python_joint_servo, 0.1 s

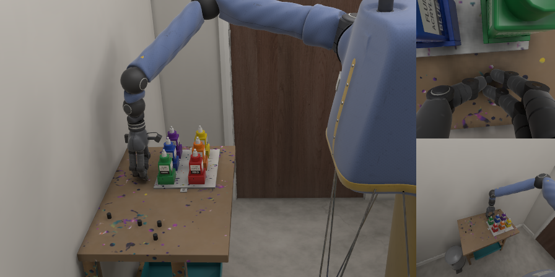R joints 101 30 -121 93 -62 9 70, 818 -179 24, 0 4 -100, 14 99 4, 0, tips 0 -10 176, 15 17 178, -15 6 176. Torso joints 722. Base. Camera 412 1325 946, 9 -88 -46, -100 -7 -6
arm.servo_j([1.765, 0.531, -2.116, 1.629, -1.081, 0.154, 1.226])
arm.gripper.move(0.000)
arm.move_thumb(0.000, -0.010, 0.176)
arm.move_index(0.015, 0.017, 0.178)
arm.move_middle(-0.015, 0.006, 0.176)
torso.move(0.722)
base.move(0.000, 0.000, 0.000)

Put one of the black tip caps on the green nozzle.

arm.servo_j([1.774, 0.535, -2.112, 1.637, -1.089, 0.158, 1.229])
arm.move_thumb(0.000, -0.003, 0.173)
arm.move_index(0.015, 0.008, 0.175)
arm.move_middle(-0.015, 0.004, 0.176)
